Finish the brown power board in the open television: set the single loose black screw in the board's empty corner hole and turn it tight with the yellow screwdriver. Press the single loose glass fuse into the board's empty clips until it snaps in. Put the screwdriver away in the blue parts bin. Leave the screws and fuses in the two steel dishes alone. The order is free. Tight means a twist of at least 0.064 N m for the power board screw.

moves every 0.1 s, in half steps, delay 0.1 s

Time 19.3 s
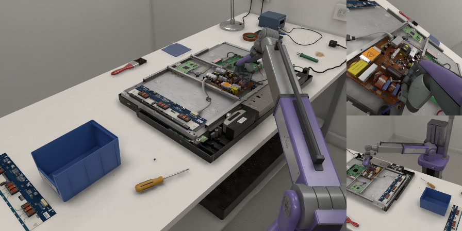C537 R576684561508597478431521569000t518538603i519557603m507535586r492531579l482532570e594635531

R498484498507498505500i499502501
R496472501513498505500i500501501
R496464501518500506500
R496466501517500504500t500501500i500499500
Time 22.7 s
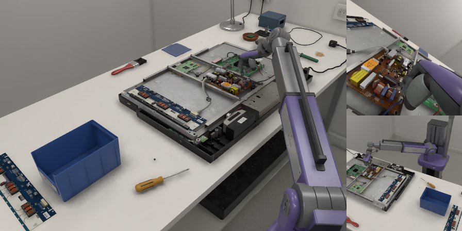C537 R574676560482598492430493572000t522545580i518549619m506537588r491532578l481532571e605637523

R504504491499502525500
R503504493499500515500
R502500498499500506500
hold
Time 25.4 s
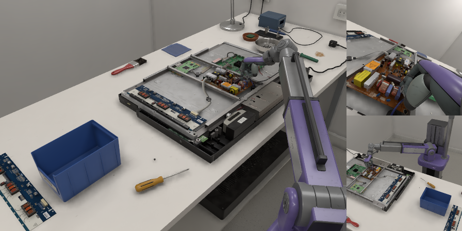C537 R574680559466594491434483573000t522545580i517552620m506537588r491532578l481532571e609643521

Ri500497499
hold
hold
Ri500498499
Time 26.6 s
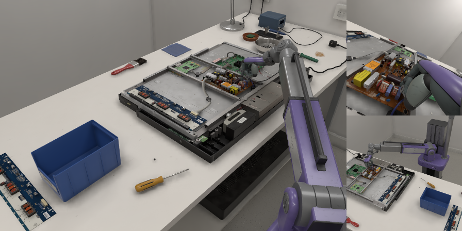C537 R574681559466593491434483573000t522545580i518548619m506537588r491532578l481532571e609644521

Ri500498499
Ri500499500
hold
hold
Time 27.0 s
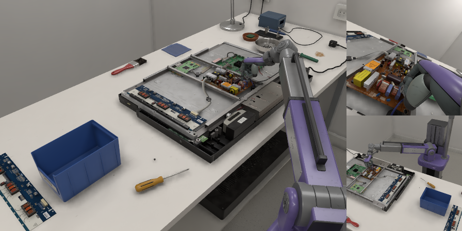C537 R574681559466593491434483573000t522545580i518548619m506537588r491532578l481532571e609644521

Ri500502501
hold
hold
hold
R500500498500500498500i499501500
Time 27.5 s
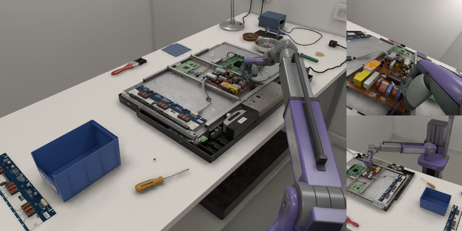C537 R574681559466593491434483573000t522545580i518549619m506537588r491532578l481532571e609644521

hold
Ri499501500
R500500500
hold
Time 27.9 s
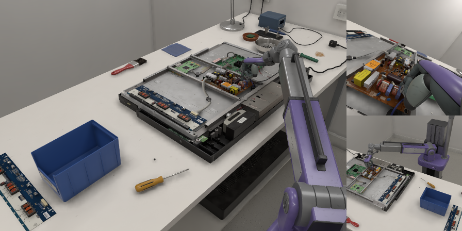C537 R574681559466594491434484573000t522545580i518550619m506537588r491532578l481532571e609644521

Ri500501500
R500500498
hold
R500502498
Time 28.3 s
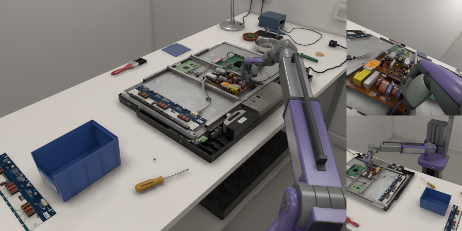C537 R574681559466594491434483573000t522545580i518550619m506537588r491532578l481532571e609644521

R500498498
hold
hold
hold
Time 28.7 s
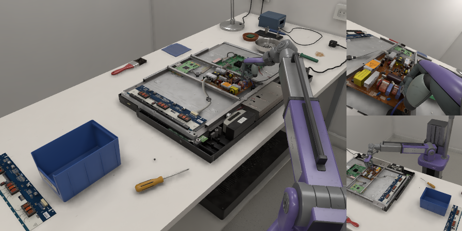C537 R574681559466594491434484573000t522545580i518550619m506537588r491532578l481532571e609644521

hold
hold
hold
hold
hold
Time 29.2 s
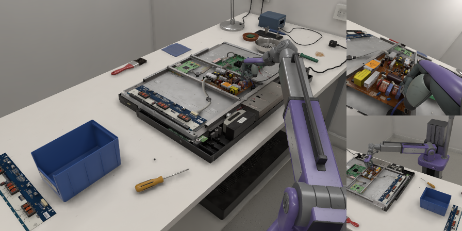C537 R574681559466594491434484573000t522545580i518550619m506537588r491532578l481532571e609644521

R500500500500498500500
hold
R500500498507500494500i499501500
R500498498514500487500
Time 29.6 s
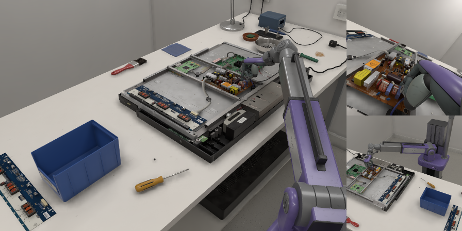C537 R574681559468594492433483573000t522545580i518549619m506537588r491532578l481532571e609644521

R497498497515500485500
R498500498515500485500
R497498497515500485500
R497498497515500485500
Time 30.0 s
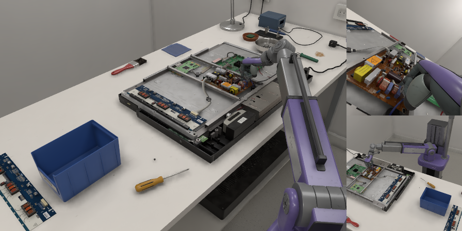C537 R574681559480598504431483570000t522545580i518549619m506537588r491532578l481532571e604642516

R498500498517500484500
R498500498517500484500
R497500497515500485500
R497500497515500485500
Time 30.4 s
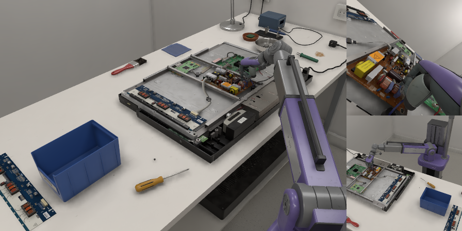C537 R574681559490598514429483569000t522545580i518549619m506537588r491532578l481532571e600641511

R498500498515500485500i499502501
R500500498516500486500
R500500498510500492500
hold
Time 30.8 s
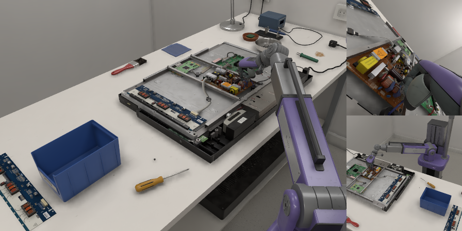C537 R574681559499597524428483567000t522545580i518550619m506537588r491532578l481532571e597642506

hold
hold
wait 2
R500490502496502501500
R501482504492502500500
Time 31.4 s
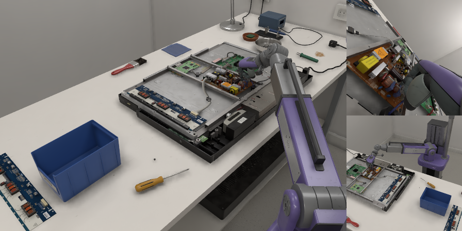C537 R574680559499597523428483567000t522545580i518551620m506537588r491532578l481532571e597641507

R502480510480500500500
R503482514469500498500i500499500
R504484518465500497500
R502486518462500496500
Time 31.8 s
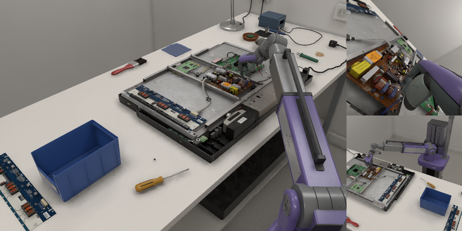C537 R575677561500600504428497569000t522545580i518550619m506537588r491532578l481532571e597634518

R502488518462500496500
R501488516463500498500
R502490512469500498500
R502492510479500498500
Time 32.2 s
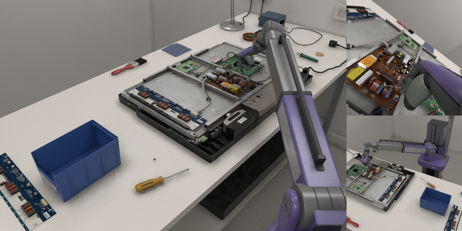C537 R576675564502597476428518567000t522545580i518550619m506537588r491532578l481532571e596628534

R501494504489500498500
hold
hold
hold
hold
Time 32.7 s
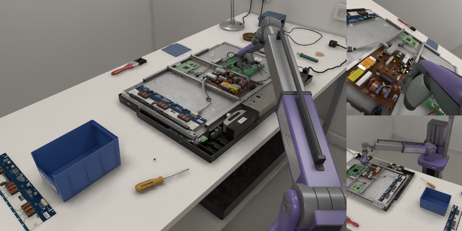C537 R576674564503596474428521567000t522545580i518550619m506537588r491532578l481532571e596627537

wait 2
R500496500
R500490498e502494502
R500482498
R500472498e500474502
R500464498e500466502
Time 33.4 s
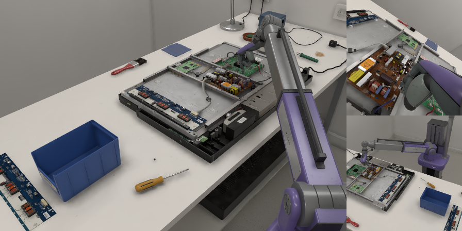C537 R576671564503596474428521567000t522545580i518550619m506537588r491532578l481532571e596624537

R500454498e500456502
R502450500e500452502
R502442500e500446502
R500444498e500448502
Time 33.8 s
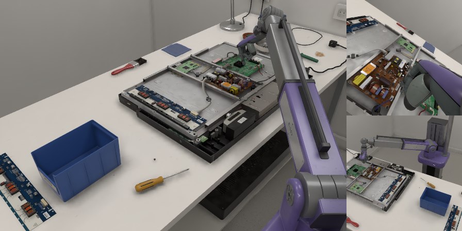C537 R576660565503596474428521567000t522545580i518550619m506537588r491532578l481532571e596613538

R500452498e500454500
R500452498e500454502
R500454498e500456502
R500454498e500456502
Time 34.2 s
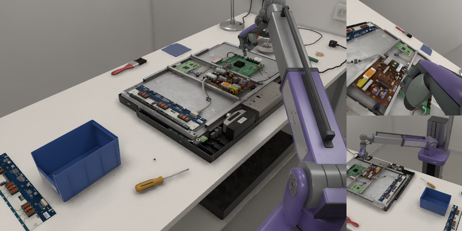C537 R576650564503596474428521567000t522545580i518550619m506537588r491532578l481532571e596603537

R500452498e500454502
R500450498e500452502
R500450498e500452502
R500450498e500454502
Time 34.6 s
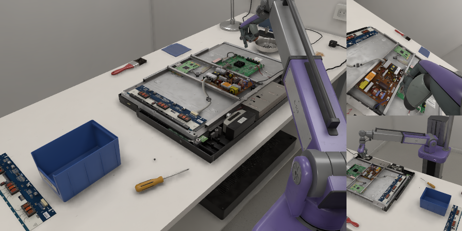C537 R575640564503596474428521567000t522545580i518550619m506537588r491532578l481532571e596593537

R502452498e500454502
R502452498e500454502
R500454498e500456502
R500452500e500454502
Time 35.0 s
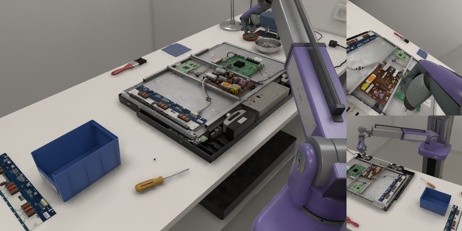C537 R576630564503596474428521567000t522545580i518550619m506537588r491532578l481532571e596583537

R500452500e500454502
R500452498e500454502
R500452498e500454500
R500452498e500454502
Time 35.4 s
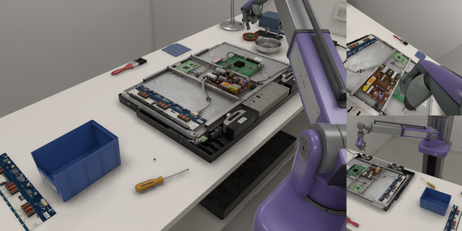C537 R576620565503596474428521567000t522545580i518550619m506537588r491532578l481532571e596573538

R502452498e500456502
R502454498e500456500
R500456498e500458502
R500464498e500464500
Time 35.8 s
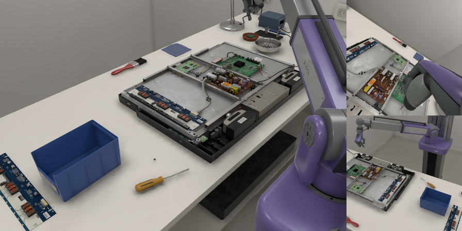C537 R576611565503596474428521567000t522545580i518550619m506537588r491532578l481532571e596564538

R500472498e500474500
R500482498e500484500
R500490498
hold
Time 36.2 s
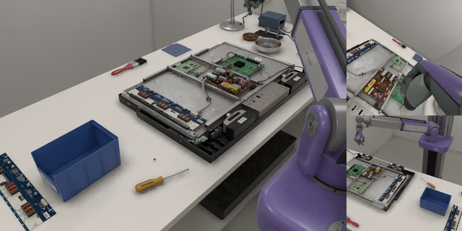C537 R576607565503596474428521567000t522545580i518550619m506537588r491532578l481532571e596560538

hold
Rt499500501i500502500
Rt499498512i499514503
Rt496482534i497533504
Rt495461540i498545500l501500500
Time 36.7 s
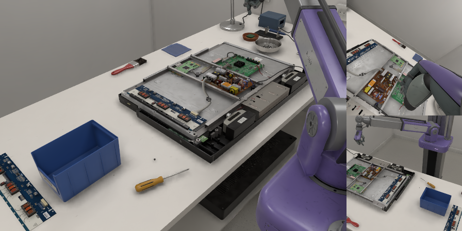C537 R576607565503596474428521567000t519539601i516571623m506537587r491532578l481532571e596560538

Rt495450530i499540496
Rt497460512
Rt498476501l501500500
hold
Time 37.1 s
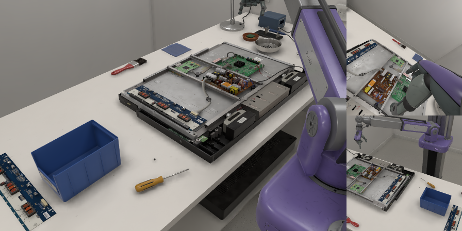C537 R576607565503596474428521567061t515494622i515602619m506537587r491532578l481532571e596560538

hold
R483506487500504500500t500504500i500497501
R462518475502508500500t500509500i500494502
R439530462504512499500t501511500i500491502
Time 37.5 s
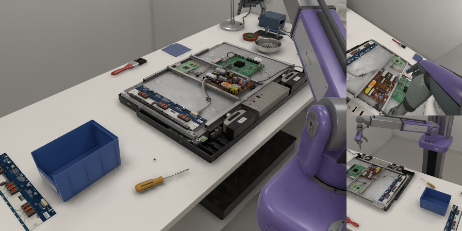C537 R572609562503596474430520569060t515494622i515601619m506537587r492532578l482532571e592562534

R425538455504516501500t500510499i500490502
R418544450504520501500t500511494i500491498
R418544450504520501500t500511488i500492494
R415542447504520501500t500510487i500491489
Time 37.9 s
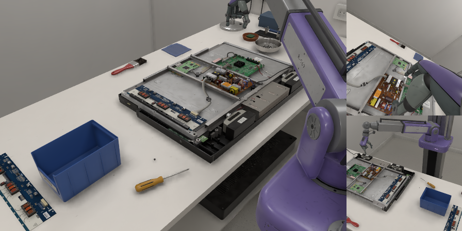C537 R555618553499597477440518578039t515509617i515589619m506537587r492532578l482532571e577570520

R417542446504518499500t501509490i501490486
R419544446506518499500t501509493i501490489
R422544441506520499500t501510495i501490494
R425544436504520499500t501510497i501490498
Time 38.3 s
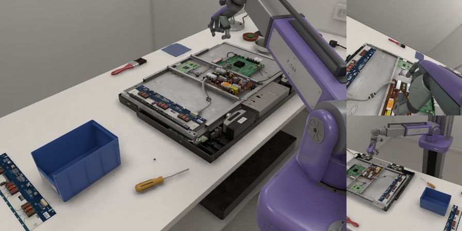C537 R535629540497598481454515587019t517522605i517575605m506536587r492532578l482532571e561579505

R427546436504520499500t501511499i501490500
R429546435506520499500t501511499i502489499
R432546433506520499500t500502500i500499499r500500499
R434546428504520499500t500497499i500500499m500499497r500499497l501500498
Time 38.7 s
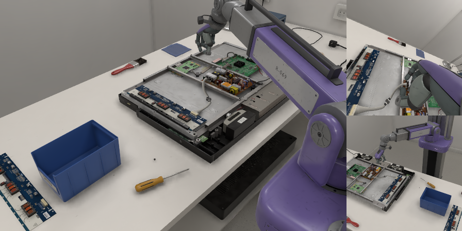C537 R522638528495599485466513593005t517532604i518566605m506536587r492532578l482532571e547589487

R436546428504520499500t500494500i500498500m501500500r500500499l501500500
R436546428504520499500t500499500
R441546427504520499500t500503500i500496500m500500501r500500501l500500501
R443548422504520499500t500504500i500497500
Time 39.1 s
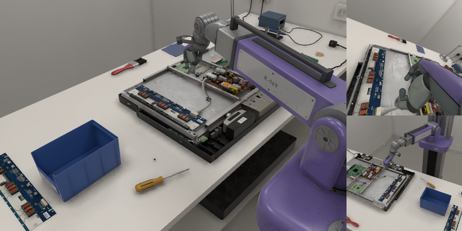C537 R508649512494599489480510598007t517528604i518564605m507536586r492532578l482532570e533598470

R446548421503522497500t500505500
R450548419503522497500
R452548418503522497500t500503500
R454550418503520497500t500500499i500497498m500500499r500500499l501500499
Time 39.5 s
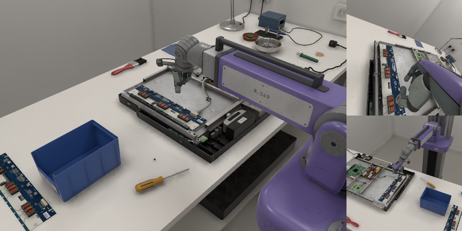C537 R497659495495600493497507600001t517533604i518562605m506536586r492531578l482532570e521607453

R458550417503520497500t500499500i500499500m500500501r499500500l501500501
R462550416503522497500t500499500i500499500
R463552414502524498500t500501500i500499500m500500499r500499498l501500499
R468552415502522498500t500502500i500501500m500501500r500500499l500501500
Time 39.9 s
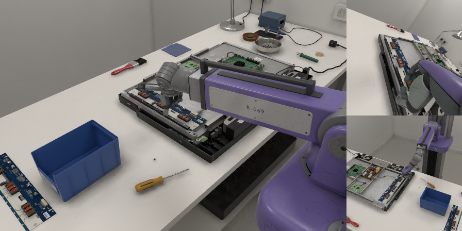C537 R488671477496600497513504599001t517532604i518561605m506536587r491531578l482532570e510616436

R471552412501522496500
R473552414501524496500i500501500
R474556416501526496500
R479554429502520498500
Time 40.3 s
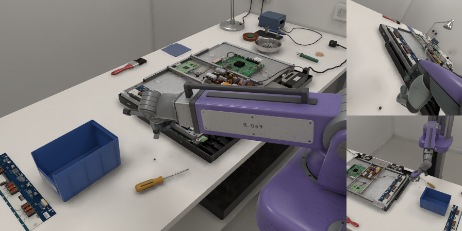C537 R482683459499600500530500595000t517534604i519562604m506537587r491531578l481533570e500627421

R485550448500512498500
R491542469
R497534486
R501518496
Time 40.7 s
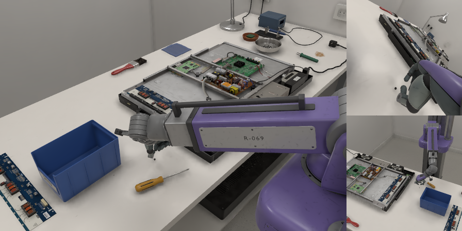C537 R479692451500600500535500594000t517534604i519562604m506537587r491531578l481533570e496635415

R502506500
hold
hold
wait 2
R503498503
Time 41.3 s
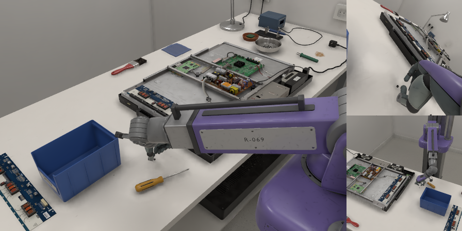C537 R479693451500600500535500594000t517534604i519562604m506537587r491531578l481533570e496635415

hold
hold
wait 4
R502506502
R502514502500502500500
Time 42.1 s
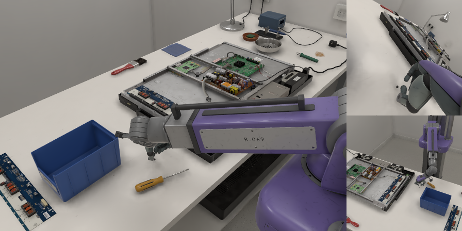C537 R479694451500600500535500594000t517534604i519562604m506537587r491531578l481533570e496636415

R502522502
R500528502
R500526502
R500516502502500500500
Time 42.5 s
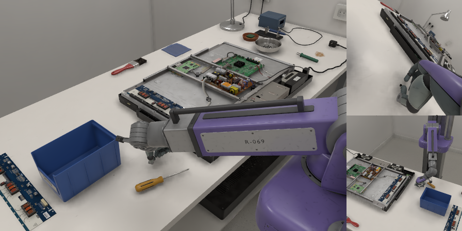C537 R479699451500600500536500593000t517534604i519562604m506537587r491531578l481533570e495640416

R502508500
R502502500
hold
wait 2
R502502502
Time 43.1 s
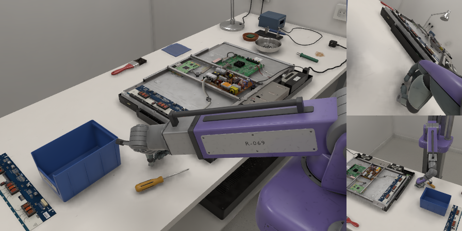C537 R479700451500600501536499593000t517534604i519562604m506537587r491531578l481533570e495642415

R502504502
R502504500498500500500
R500504500
R500504502
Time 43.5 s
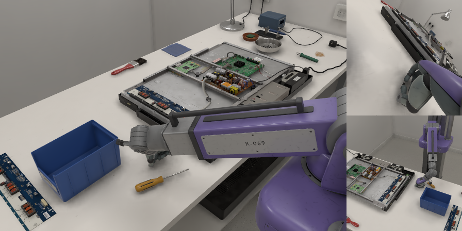C537 R479701451500600500536500593000t517534604i519562604m506537587r491531578l481533570e495642416

R502498502
hold
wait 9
R500500500500500502500t500503499i500497499m500499499r500499498l501500499
Rt500501500i500499500m500499500r500499500l501500501
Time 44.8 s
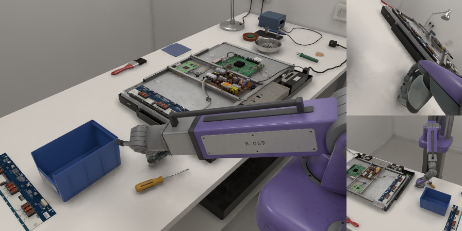C537 R479701451500600500536500593000t517534604i519562604m506537587r491531578l481533570e495642416

Rt500501500l501500501
Rt501503499i501497499m500499498r500499497l501499499
Rt501504498m500498496l502499496
Ri500497498m500498496r500499496
Rt499499501i499501501m500501502r500501502l500501502
